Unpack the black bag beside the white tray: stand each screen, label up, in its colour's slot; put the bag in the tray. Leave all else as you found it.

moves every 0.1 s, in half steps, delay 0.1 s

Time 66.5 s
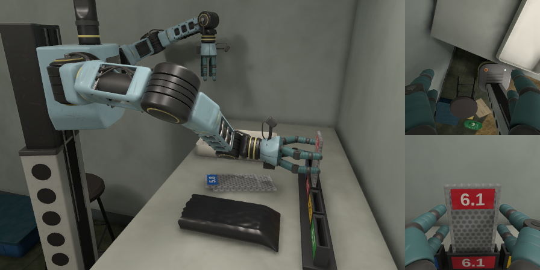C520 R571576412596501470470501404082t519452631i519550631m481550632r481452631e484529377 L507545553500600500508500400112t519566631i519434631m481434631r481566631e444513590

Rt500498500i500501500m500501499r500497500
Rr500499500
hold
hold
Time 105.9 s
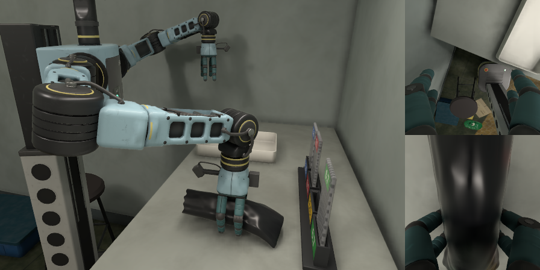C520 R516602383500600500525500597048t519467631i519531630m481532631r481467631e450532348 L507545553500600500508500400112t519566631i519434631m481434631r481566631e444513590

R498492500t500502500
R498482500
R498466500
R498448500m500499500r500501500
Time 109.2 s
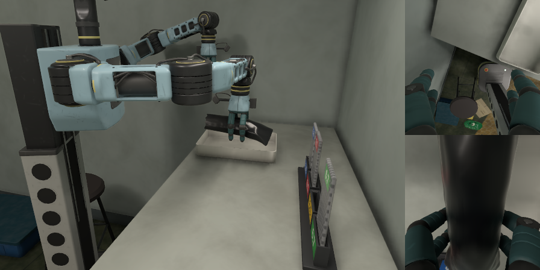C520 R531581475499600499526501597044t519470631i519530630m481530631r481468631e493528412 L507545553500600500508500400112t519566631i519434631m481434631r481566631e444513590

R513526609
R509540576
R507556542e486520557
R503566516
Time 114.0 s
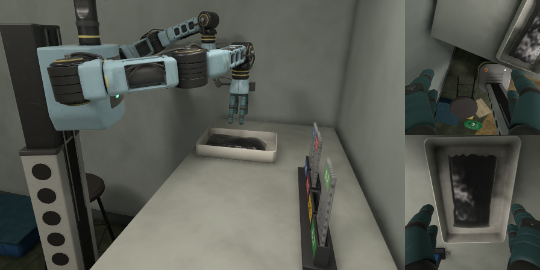C520 R533572494500600501526500596112t519433631i519566631m481567632r481433631e491523430 L507545553500600500508500400112t519566631i519434631m481434631r481566631e444513590

hold
hold
hold
hold
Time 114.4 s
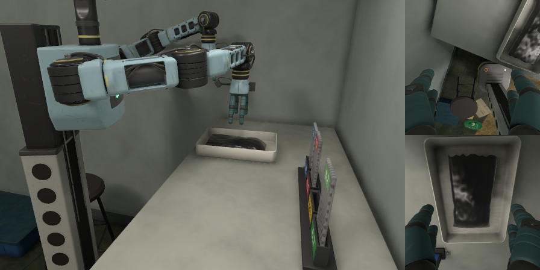C520 R533573494500600500526500596112t519433631i519566631m481567632r481433631e491523430 L507545553500600500508500400112t519566631i519434631m481434631r481566631e444513590

done
